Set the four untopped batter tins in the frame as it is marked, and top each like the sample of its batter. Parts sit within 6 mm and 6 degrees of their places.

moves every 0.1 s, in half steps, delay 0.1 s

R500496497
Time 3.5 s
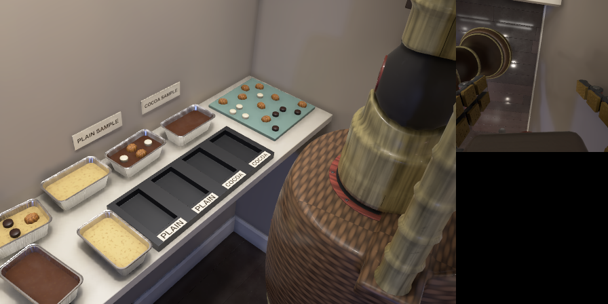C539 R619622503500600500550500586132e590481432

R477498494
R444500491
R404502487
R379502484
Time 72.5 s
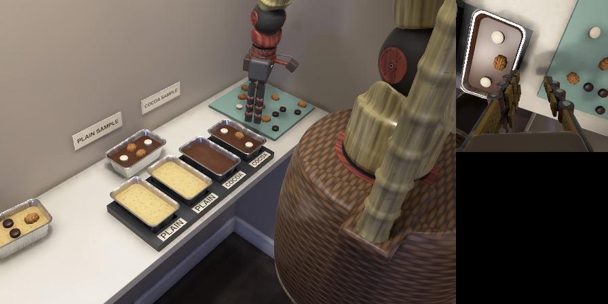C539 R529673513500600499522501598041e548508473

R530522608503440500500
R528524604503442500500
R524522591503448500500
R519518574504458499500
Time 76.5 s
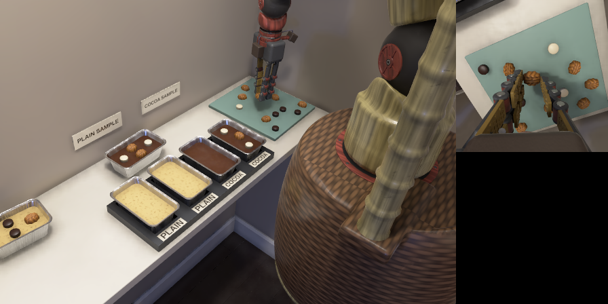C539 R534674538500600500446500584028e553517485

R446488373500476500500
R448492375499476501500
R449496376499476501500
R455502388497478500500
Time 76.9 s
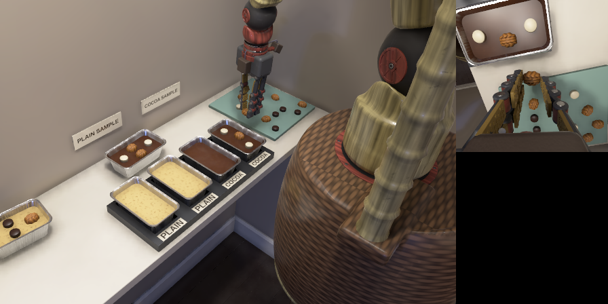C539 R523673512500600501432499573028e545509473

R462504403497480500500
R470504426499486501500
R478502449499490501500
R490500473
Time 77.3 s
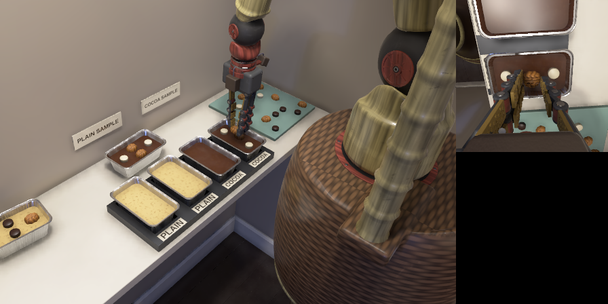C539 R515674494500600501423500564028e537506464

hold
hold
hold
hold
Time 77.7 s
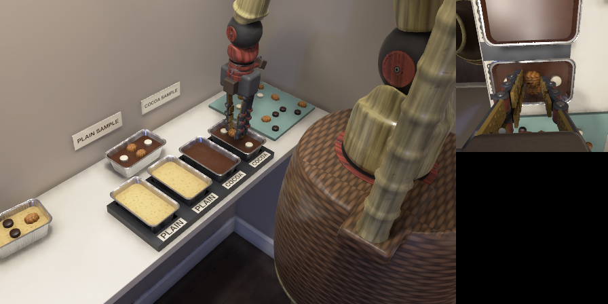C539 R514674492500600500423500563028e536506462

hold
R501498499
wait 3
R500506500
R500516500
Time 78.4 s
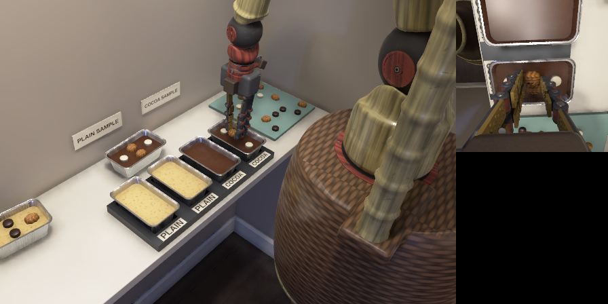C539 R514674492500600500422500563028e536506462

R501524499
R500526500
R501520499
R503510497500500500506
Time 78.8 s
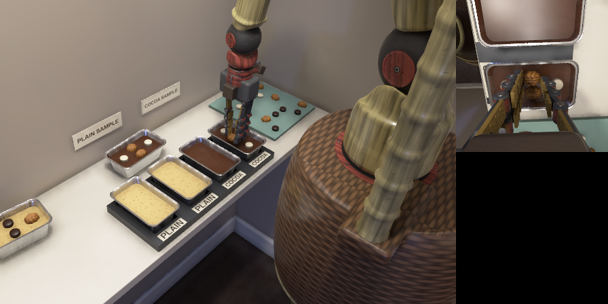C539 R514679492500600500422500563028e534510465

hold
R501498499
R501498499
hold
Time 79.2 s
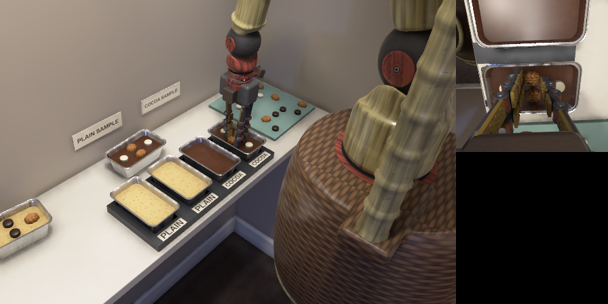C539 R514681492500600500423500563030e534512466

hold
hold
hold
R501480499
R501462501
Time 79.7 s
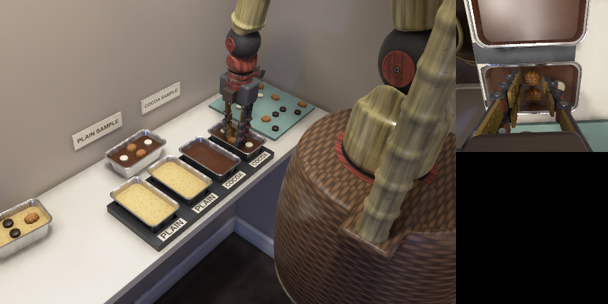C539 R514681492500600500423500563034e534512466

R504448516501506501500
R507450533500516500500
R509468569500534500500
R511494601500550500500
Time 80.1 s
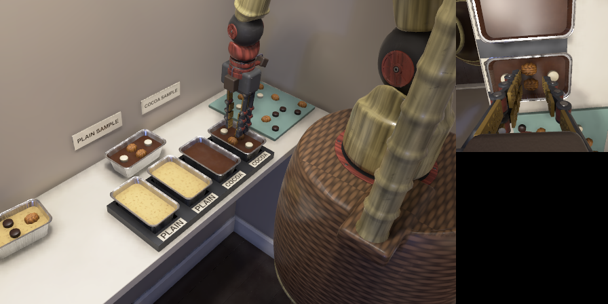C539 R514672495500600500426500567034e538505463

R513510619500556500500
R514514620500558500500
R515520616500556500500
R516526608503554500500
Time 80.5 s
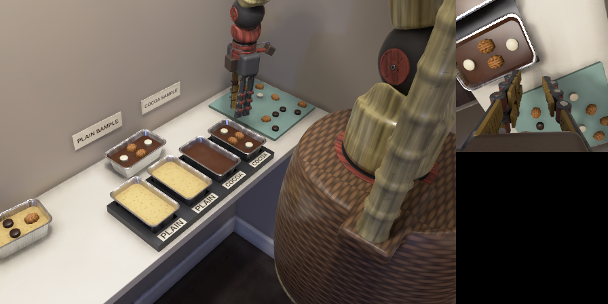C539 R517673519500600499456501590034e541511474

R513528594503546500500
R509526578503538500500
R508522557503530500500
R504514538503520500500
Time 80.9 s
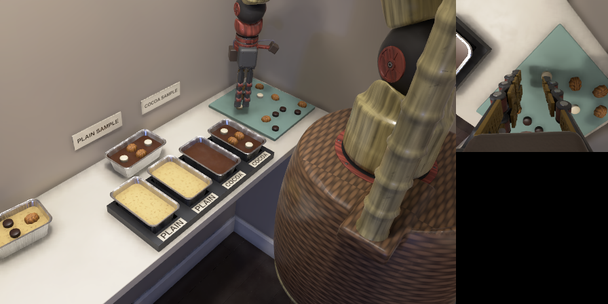C539 R519680539500600499489501599034e543522486

R503504517503510500500
hold
hold
hold
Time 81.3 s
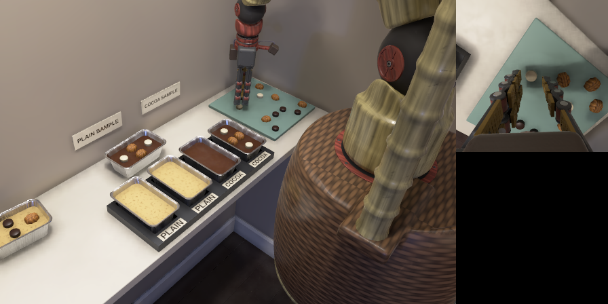C539 R520682545500600500499500600034e544526489

hold
hold
R500506497
R501514496
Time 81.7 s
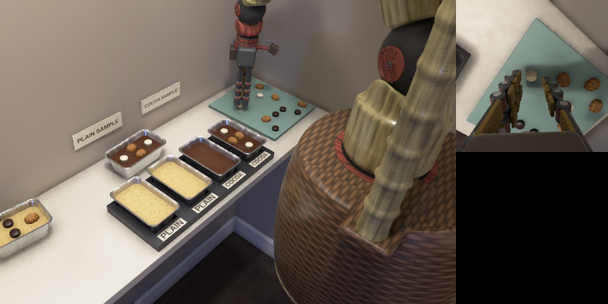C539 R520682545500600500499500600034e544526489

R501524496
R501526499
R501520499
R500510497
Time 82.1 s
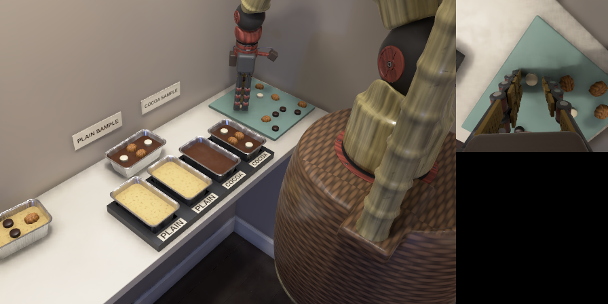C539 R520688545500600500499500600034e543530490

hold
hold
hold
R500496497500500500485
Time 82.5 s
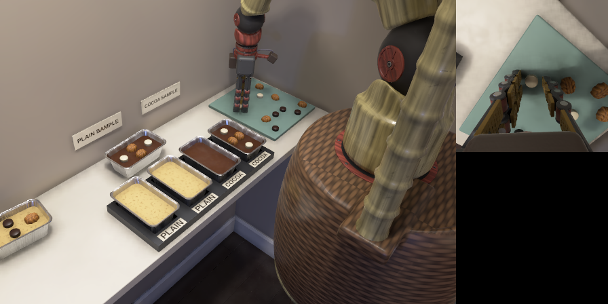C539 R520689545500600500499500600034e543531491

hold
hold
hold
hold
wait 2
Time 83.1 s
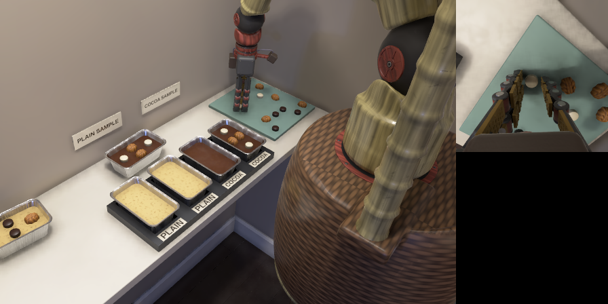C539 R520689545500600500499500600026e543531491

hold
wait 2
R501482499
R500462494
R495436483500502500500
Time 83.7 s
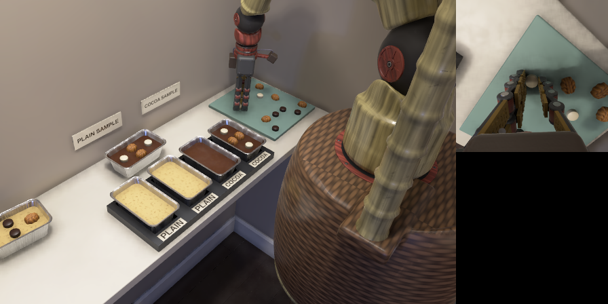C539 R520688545500600500499500600020e543530490

R486424463500506500500
R470436432500516500500
R455462399499524499500
R446482379499526499500
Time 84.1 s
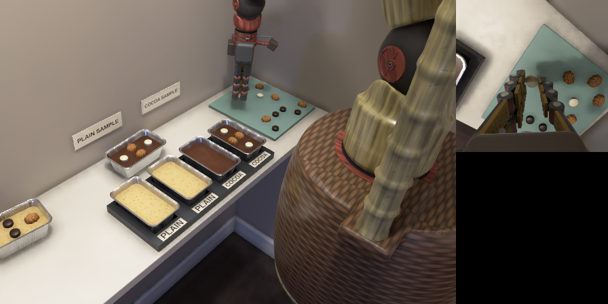C539 R517675538499600501504499600020e543518483

R444486379500526500500
R446492379499528501500
R446494379499528501500
R448500378497528500500
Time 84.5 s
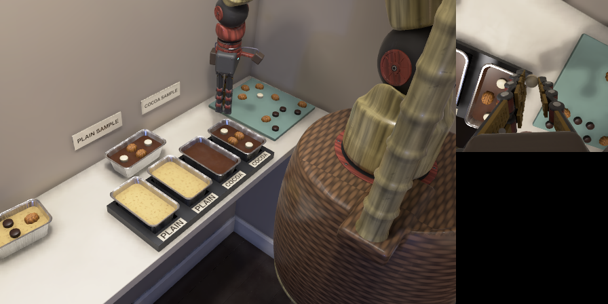C539 R505672513500600501524499597020e534511470

R448502383499526501500
R453506395499524501500
R460506410497520503500
R473506432496514501500
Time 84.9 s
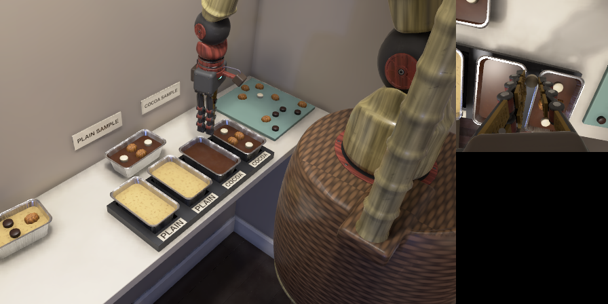C539 R494673490501600501542498591020e526508457

R482504453499510501500
R489500477499506501500
hold
R503498500
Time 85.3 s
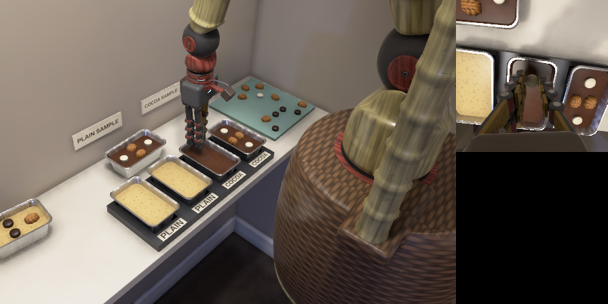C539 R490674479500600501549499587020e521508452

hold
hold
hold
hold
R503496503
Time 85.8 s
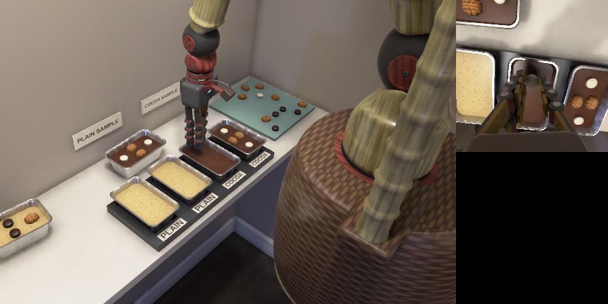C539 R490674479500600500549500587020e521508452

hold
hold
hold
R503506500
R501516499
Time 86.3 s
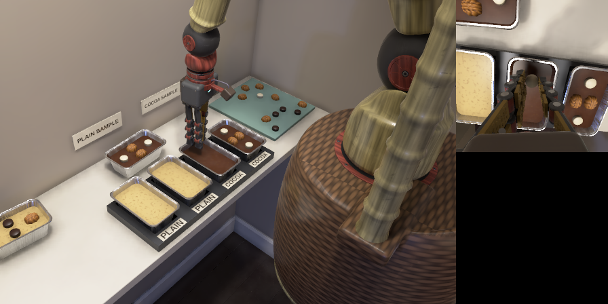C539 R490674479500600500549500587020e522508452

R501524499
R501526501
R504522499
R504512499500500500506
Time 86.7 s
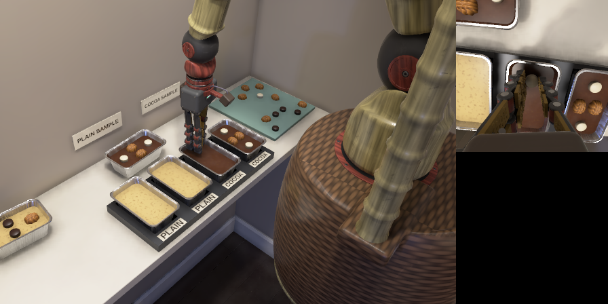C539 R489679479500600500549500587020e519512454

hold
hold
hold
hold
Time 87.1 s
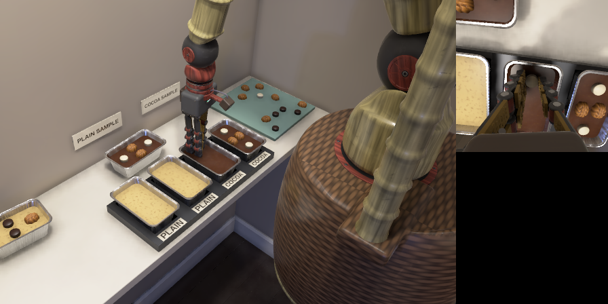C539 R490681479500600500549500587020e519513455

hold
hold
hold
hold
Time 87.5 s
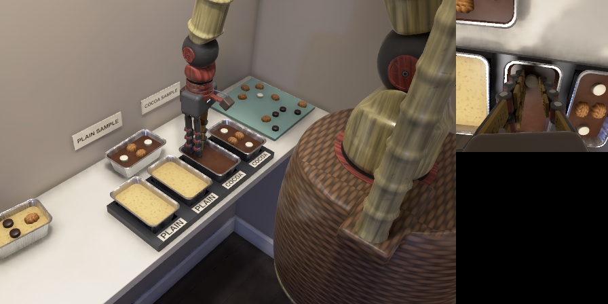C539 R490681479500600500549500587025e519513455

hold
R503480500
R504460501
R514438511501504501500
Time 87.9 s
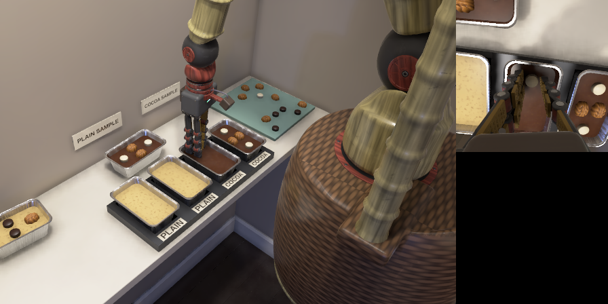C539 R490680479501600500549500587026e519513454

R529432524500510500508
R556454554500520500500
R580486579500530500500
R596508590499534499500
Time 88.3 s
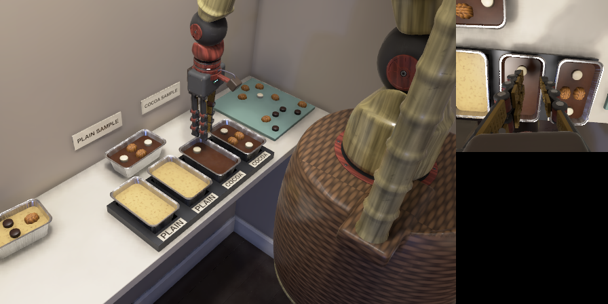C539 R495668484500600501555500583026e528504454

R596512593500534500500
R595512592500534500500
R595514589501534499500
R594520587501534499500
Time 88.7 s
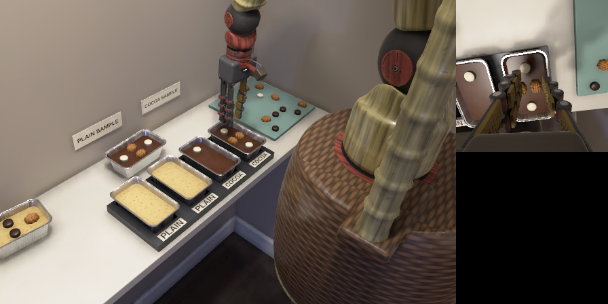C539 R514671504499600499574501568034e539506466

R591530585501534499500
R581536577501530499500
R570538566503526497500
R553530549503520497500
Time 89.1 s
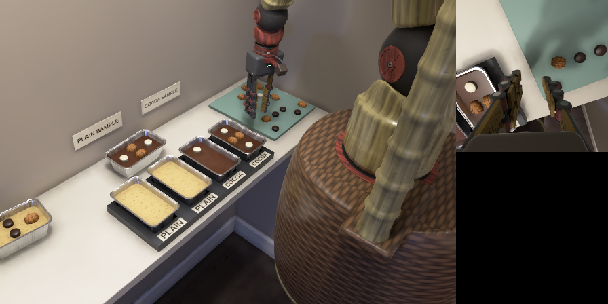C539 R533676521499600499587502549034e550513478

R536522532501514499500
R518510516501506499500
hold
hold
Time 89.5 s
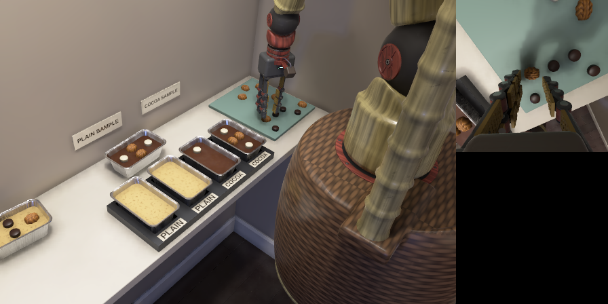C539 R541682529499600499592501539034e555518484

hold
hold
hold
R500498497
R499496496
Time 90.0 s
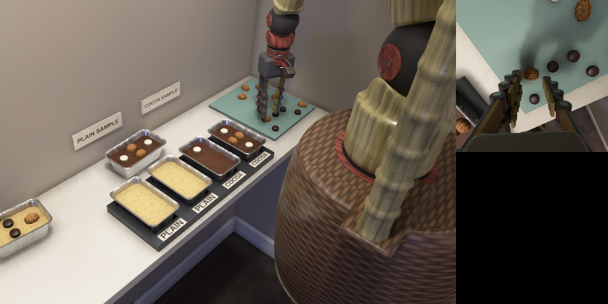C539 R541682529500600500592500539034e555518484

hold
hold
R501498496
hold
R500496497500500500506
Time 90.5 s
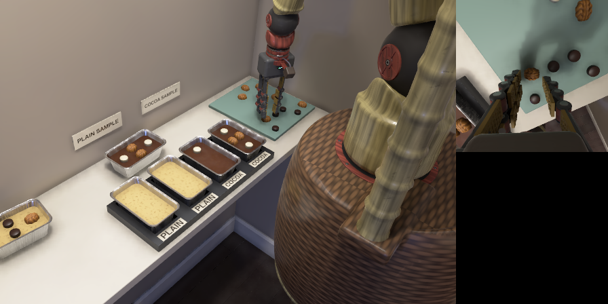C539 R541682529500600500592500539034e555518484

R500496497
hold
hold
hold
hold
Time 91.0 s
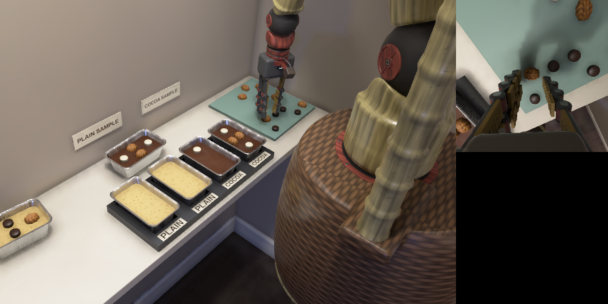C539 R541682529500600500592500539035e555518484

hold
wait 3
R500504497500506500500
R500514497500510500500
R499524496500508500500
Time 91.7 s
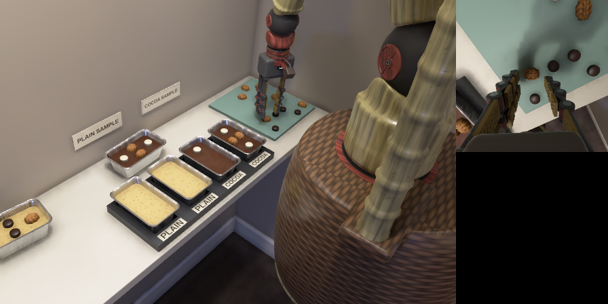C539 R541682529500600500592500538040e555519485

R500526497
R500520497
R500510497
hold
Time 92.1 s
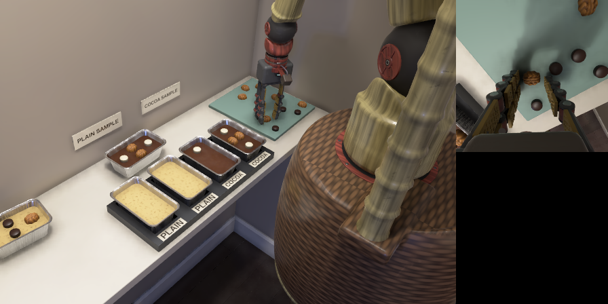C539 R540688529500600499594500535040e554523487

hold
R501496499
R501496499500500500486
hold
